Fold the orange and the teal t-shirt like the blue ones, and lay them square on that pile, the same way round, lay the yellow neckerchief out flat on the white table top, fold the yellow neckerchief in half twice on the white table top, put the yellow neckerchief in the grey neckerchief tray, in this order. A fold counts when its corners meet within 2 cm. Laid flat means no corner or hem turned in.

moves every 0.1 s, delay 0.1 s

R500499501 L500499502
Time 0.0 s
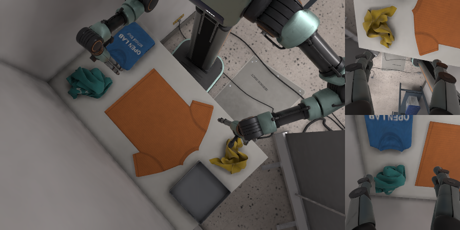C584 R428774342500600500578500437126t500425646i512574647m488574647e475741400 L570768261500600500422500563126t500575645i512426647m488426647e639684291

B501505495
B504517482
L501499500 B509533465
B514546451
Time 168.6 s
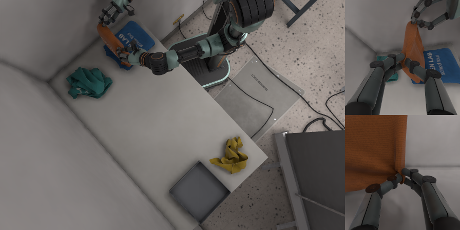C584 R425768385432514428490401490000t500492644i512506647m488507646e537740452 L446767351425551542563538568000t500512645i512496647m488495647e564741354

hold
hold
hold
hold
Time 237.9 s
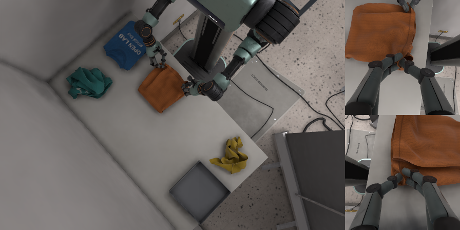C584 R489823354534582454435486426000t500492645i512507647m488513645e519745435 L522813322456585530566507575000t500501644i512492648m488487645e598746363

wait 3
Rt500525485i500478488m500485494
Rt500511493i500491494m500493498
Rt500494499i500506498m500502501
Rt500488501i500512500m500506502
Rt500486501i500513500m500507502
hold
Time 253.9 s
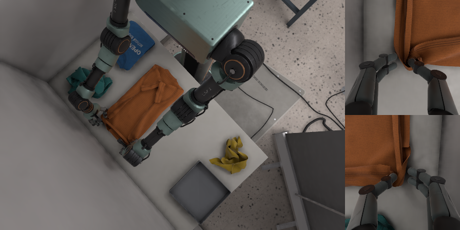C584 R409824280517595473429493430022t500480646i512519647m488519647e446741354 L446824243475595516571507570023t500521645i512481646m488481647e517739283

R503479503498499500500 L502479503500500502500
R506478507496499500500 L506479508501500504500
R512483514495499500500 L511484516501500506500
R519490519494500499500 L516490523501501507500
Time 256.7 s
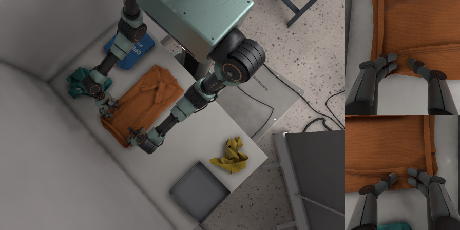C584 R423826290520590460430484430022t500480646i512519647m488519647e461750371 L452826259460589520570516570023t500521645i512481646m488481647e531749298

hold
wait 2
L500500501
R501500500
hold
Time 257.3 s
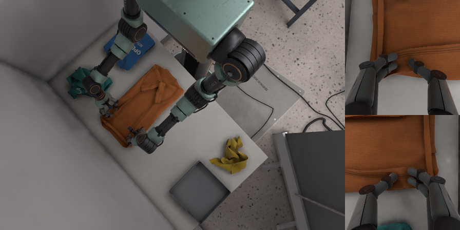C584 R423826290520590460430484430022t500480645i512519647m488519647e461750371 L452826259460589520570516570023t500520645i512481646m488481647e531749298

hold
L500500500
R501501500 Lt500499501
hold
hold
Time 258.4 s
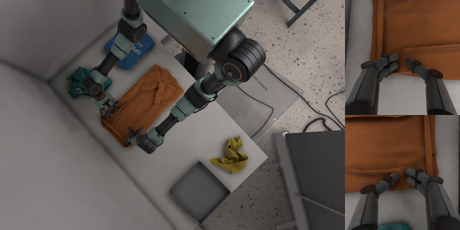C584 R423826290520590460430484430015t500483645i512515647m488516647e461750371 L452826259460589520570516570014t500515646i512484647m488484647e531749298

Rt500504500i500495500m500494500 Lt500494500i500505500m500506500
R501501501t500504501i500494500m500494500 L501500501t500495500i500505500m500506500
Rt500505500i500494499m500493499 L501501501t500495500i500505500m500506499
Rt500505500i500494500m500493499 Lt500494500i500505500m500507499
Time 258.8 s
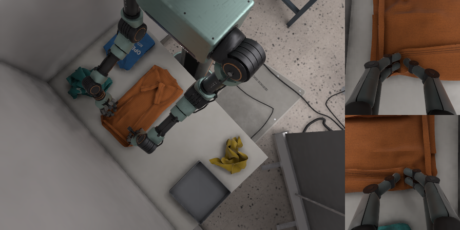C584 R423826290519590460430484430007t500487646i512510647m488512647e461750371 L451826259460589520570516570004t500510646i512489647m488488647e531749298

Rt500506500i500495500m500493499 Lt500494500i500505500m500507499
Rt500506499i500495500m500493499 Lt500494500i500505500
Rt500506500i500494500m500498500 Li500505500m500502500
Rt500506499m500499499 Li500506500m500501499
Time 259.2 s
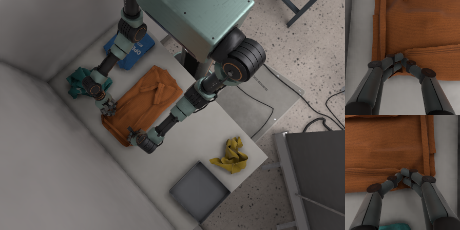C584 R423826290519589460430484430000t500492646i512504647m488507647e461750371 L451826259459589520570516570000t500505647i512494647m488491648e531749298

Rt500506500 Lt500492496i500505498m500507497
Rt500507496i500494497m500492497 L501501501t500481490i500513493m500516493
Rt500517490i500486492m500483493 Lt500472482i500520488m500524489
Rt500526482i500478487m500475488 Lt500471480i500521487m500526487
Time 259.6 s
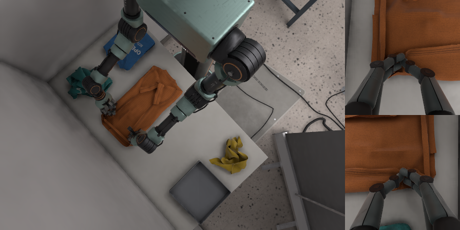C584 R423826290519589460430484430000t500495646i512501647m488508647e461750371 L451826259460589520570516570000t500502646i512497646m488491647e531749298

Rt500527481i500478486m500474487
Lt500477483
Rt500525483i500481488 Lt500481486i500518490m500513492
Rm500477488
hold
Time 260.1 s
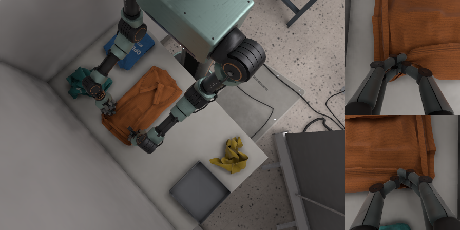C584 R423826290519589460430484430000t500498644i512497645m488505646e461750371 L452827259460589520570516570000t500494642i512500644m488503643e531749298

L500500501
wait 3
R501502501 L500500501
L500501501
hold
Ri500482489
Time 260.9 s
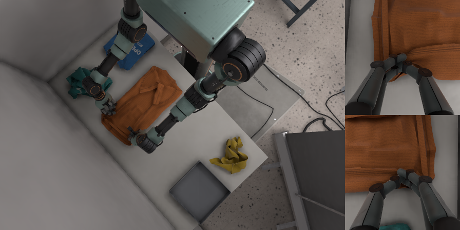C584 R422826290519590460430484430000t500499643i512497645m488504646e461750370 L451827259460589520570516570000t500494642i512500644m488503643e531749298

Rt500522485 L501500500
hold
R502501502
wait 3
R502501501500500499500 L500499501
R502499501501500498500 L500498501501500499500
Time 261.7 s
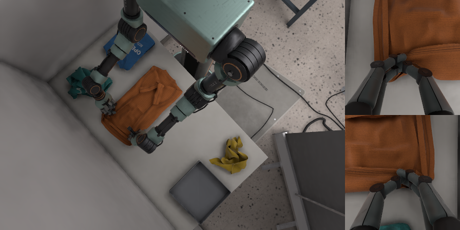C584 R423826290519590460430484430000t500500643i512496644m488504646e461750371 L451827259460589520570516570000t500494642i512500644m488503642e531749298

R503496500501500496500 L499495502503500498500
R503494498502500495500 L497492502505500498500
R503490497503499494500 L496489503507500498500
R503487496503499492500 L496488503508500497500m500512493
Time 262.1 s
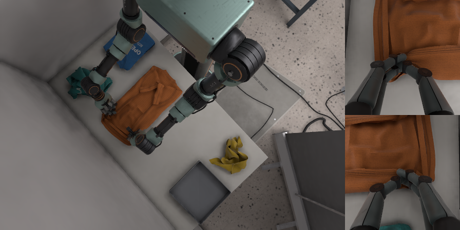C584 R423825289523589461430488430000t500500643i512496644m488503647e460750370 L451825260462589523570512570000t500493641i512500644m488504642e529748297

R503487496502500492500 L496488503507500497500t500482487
R503491497502500494500 L497491503506500498500
R503494498502500496500 L498493502504500499500t500484488
R502495499 L500495501502500499500
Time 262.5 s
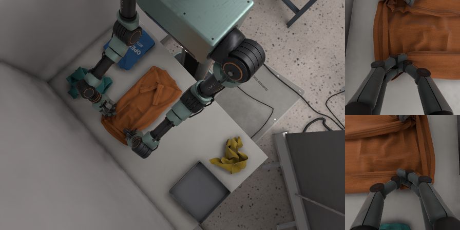C584 R425821288532588465429498429000t500500643i512496644m488504647e456749366 L449821261465588532571502571000t500491640i512501644m488504642e526746293

R501497500500500499500
L500498501
hold
hold
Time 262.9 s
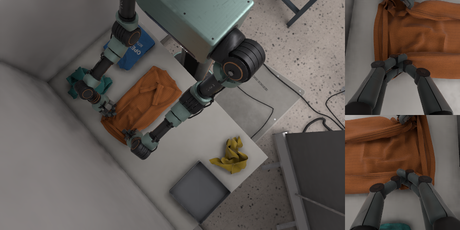C584 R425820287534587466429500429000t500500643i512496644m488504647e455748366 L449820261466588534571500571000t500491640i512502644m488505642e526746292

Lt500485489
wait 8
Lt500485488
hold
Lt500485489
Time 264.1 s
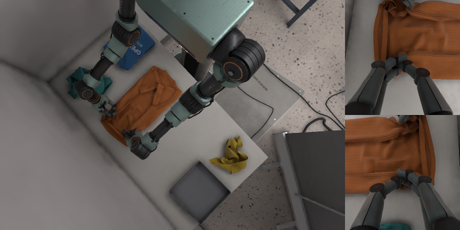C584 R425820287534587466429500429000t500500643i512496644m488504647e455748366 L449820261466588534571500571000t500491640i512502644m488505642e525746292

hold
hold
hold
hold
L501499501
hold
hold
Lt500485488m500512493
hold
hold
hold
Lt500485489
hold
hold
hold
hold
hold
hold
hold
Lt500485488
hold
hold
hold
Lt500485489
hold
hold
hold
hold
hold
hold
hold
Lt500485488
hold
hold
hold
Lt500485489
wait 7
Lt500485488
hold
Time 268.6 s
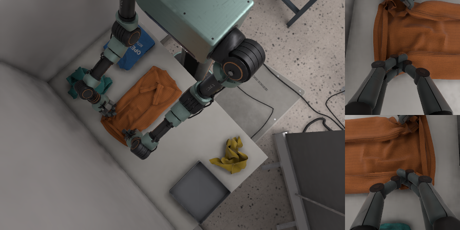C584 R425820287534587466429500429000t500500643i512496644m488504647e455748366 L449820261466588534571500571000t500491640i512503644m488505642e525746292

hold
hold
Lt500485489
hold
hold
hold
hold
hold
hold
hold
Lt500485488
hold
hold
hold
Lt500485489
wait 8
Lt500485488
hold
hold
Lt500485489
hold
hold
hold
hold
hold
hold
hold
Lt500485488
hold
hold
hold
Lt500485489
hold
hold
hold
hold
hold
hold
hold
Lt500485488
hold
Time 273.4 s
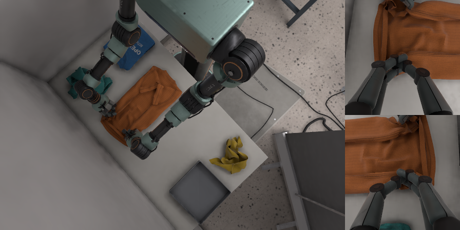C584 R425820287534587466429500429000t500500643i512496644m488504647e455748366 L449820261466588534571500571000t500491640i512503643m488505642e525746292

hold
hold
Lt500485489
hold
hold
hold
hold
hold
hold
hold
Lt500485488
hold
hold
hold
Lt500485489
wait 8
Lt500485488
hold
hold
Lt500485489
hold
hold
hold
hold
R502499500 L500498501
R502498500 L500498502501500501500
R504497499499500499500 L499497503502500502500
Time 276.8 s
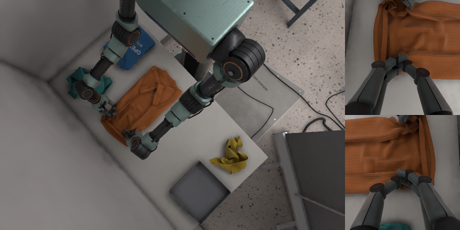C584 R425820287534587466429500429000t500500643i512496644m488504647e455748366 L449820261466588534571500571000t500491640i512503643m488505642e525746292

R505495497498500498500 L498496504502500502500t500485488
R506494496497500497500 L496494506502500502500
R507493495496500497500 L495493507503500503500
R506494496497500497500 L496494506503500503500
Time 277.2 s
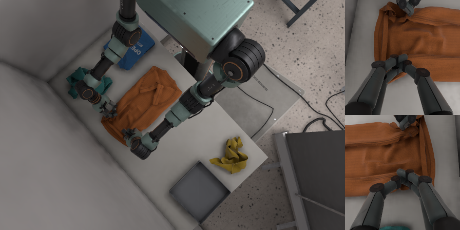C584 R427819286536586464429500429000t500500643i512496644m488504647e456748366 L447819262464586536571500571000t500491640i512503643m488505642e526746293

R506495496498500498500 L497495504502500502500t500485489
R504496497 L498496503501500502500
R503497499499500499500 L499497502501500501500t500514505i500493503m500491504
Lm500490504
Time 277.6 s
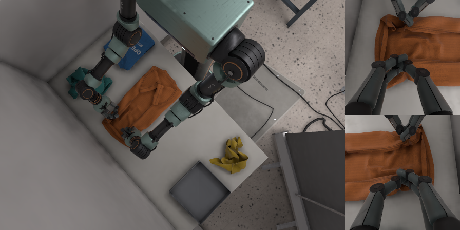C584 R429817284539583461429500429000t500500643i512496644m488503647e457748365 L445817264461583539571500571000t500491640i512503643m488505642e525746293

Lt500514505i500493503m500490504
hold
L501499501i500493503
Lt500512504m500490504
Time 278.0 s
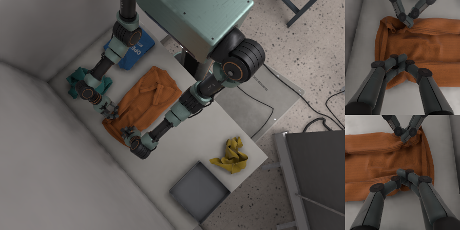C584 R429817284540583461429500429000t500500643i512496644m488503647e456748366 L445817264461583539571500571000t500495641i512502644m488504643e525746293

Lt500512504i500492503
Lt500512504
hold
Lt500510504
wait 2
Lt500510503
hold
Lt500510503i500489505
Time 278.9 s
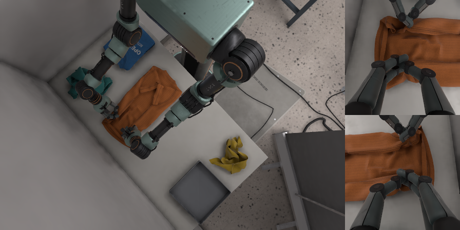C584 R429817284540583461429500429000t500500643i512496644m488503647e456748366 L445817265461583539571500571000t500497639i512504642m488505642e526746293

hold
Lt500510504
R501499500 L501498500t500516504i500483506m500482506
R502500499 L501497499499500500500t500524505i500475507m500476507
R503500498 L502495496499500499500t500530504i500476506m500473506
R503500498 L504493495498500498500i500470508
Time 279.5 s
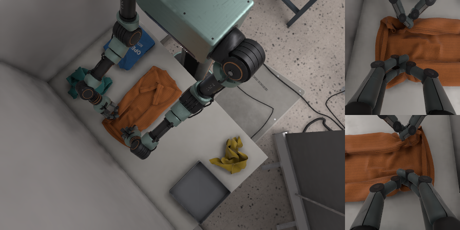C584 R429817283540583461429500429000t500500643i512496644m488503647e456748365 L446816264461583539571500571000t500500638i512503641m488506639e526746293

R503501497499500500500 L505491492497500497500t500525505i500478505m500474508
R504503496 L505490491497500497500t500508501i500490501m500487502
R505504496499500499500 L505489489496500497500t500501501m500494501
R504504496 L505490488496500496500t500498501i500500499m500498500
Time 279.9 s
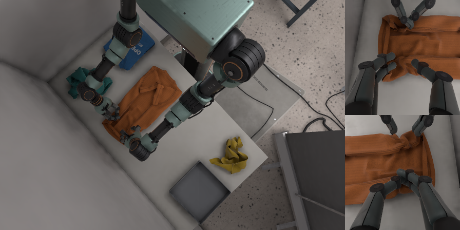C584 R431818282540582460429500429000t500500643i512496644m488503647e457748364 L447813260464586536571500571034t500528643i512476648m488478648e526746293

R504505496500500500500 L505492489496500496500t500497501i500501499
R504507496 L505492488495500495500m500501499
R504508496501500501500 L506493488495500495500t500498501i500501500
R503509497501500502500 L505493488495500495500t500498501i500501500
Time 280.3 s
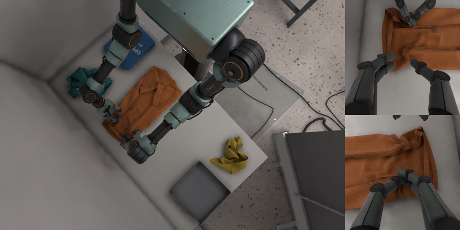C584 R432821280540582460429500429000t500500643i512496644m488503647e456747362 L449810255470591530571500571031t500525644i512477647m488477647e525746292

R503509497501500502500 L505495489496500496500m500501500
R502508498501500501500 L504496492497500497500
R501505499 L503498495497500498500t500499500i500501500
R501502500 L502498497498500498500
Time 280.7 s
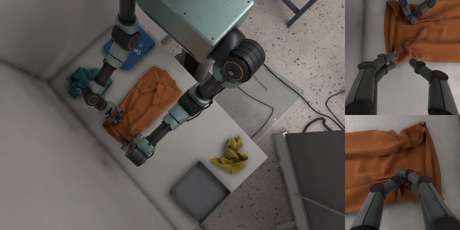C584 R433825278539584461429500429000t500500643i512496644m488503647e456746360 L451808250475593525571500571029t500523645i512478647m488478647e524745290

Lt500499500
R501500501
hold
hold
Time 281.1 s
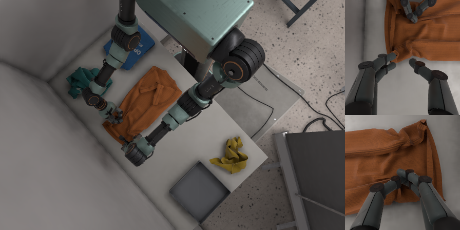C584 R433825278539584461429500429000t500500643i512496644m488503647e455746360 L451808250476594524571500571027t500523645i512478647m488478647e523745290

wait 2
L500499501
Rt500521486i500484490m500479488
Rt500511492i500494495m500489492
Rt500491500i500512501m500506498
Rt500480502i500517501m500517500
Rt500477504i500522503m500520503
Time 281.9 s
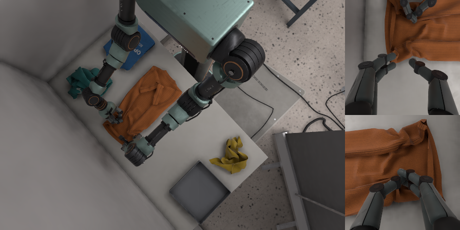C584 R433825278539584461429500429000t500500642i512499644m488500643e455746360 L451808250476594524571500571027t500522645i512478647m488478647e523745290

Ri500520504m500517503
Rt500491502i500512502
hold
hold
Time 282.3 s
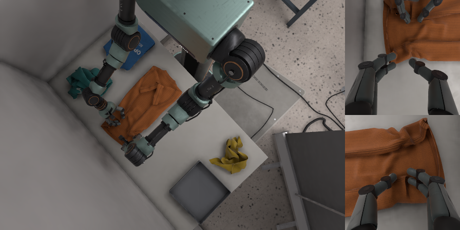C584 R433825278539584461429500429024t500478646i512519647m488520646e455746360 L451808250476594524571500571027t500522645i512478647m488478647e523745290

Ri500501500
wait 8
R500498501
R499495502
R498492503
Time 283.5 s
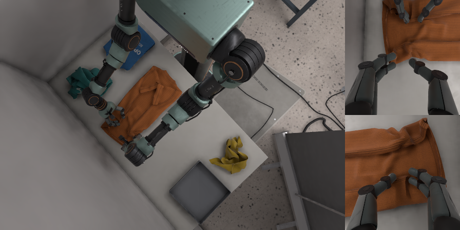C584 R433825278539584461429500429026t500478646i512521647m488521647e455746360 L451808250476594524571500571027t500522645i512478647m488478647e523745290

R497489505
R496486506
R495482507
R495481507
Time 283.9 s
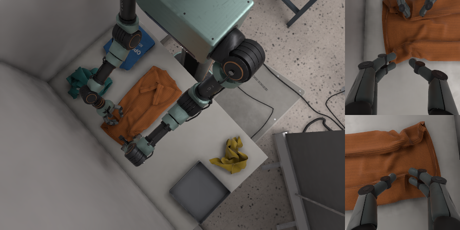C584 R431820280538584461429500429026t500478646i512521647m488521647e456747362 L451808250476594524571500571027t500522645i512478647m488478647e523745290

R495482507
R497485506
R498489505
R499493503
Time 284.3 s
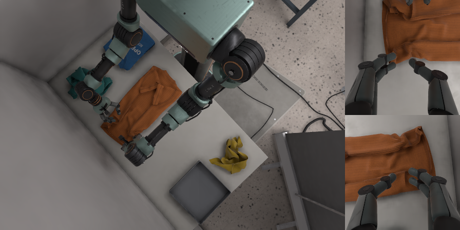C584 R429814283538584461429500429026t500478646i512521647m488521647e457748364 L451808250476594524571500571027t500522645i512478647m488478647e523745290

hold
R500498501
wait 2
R500498501 L500500500i500502499m500501499
R500498502 L499501500500499501500t500497499i500504499m500504499
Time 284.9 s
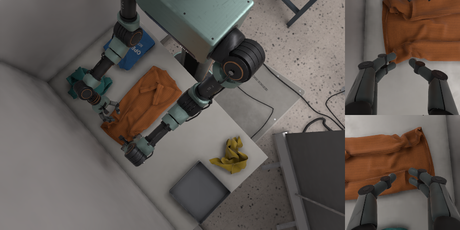C584 R429813283539584461429500429026t500478646i512521647m488521647e457748365 L451808250476594524571500571027t500522645i512478647m488478647e523745290

R501497504 L496503498499498501500t500499501i500501500m500502500
R501496507 L494506497499498502500t500497499i500503499m500503499
R501495510 L491508496499497502500t500500501i500499500m500499500
R502494512 L490511495498495503500
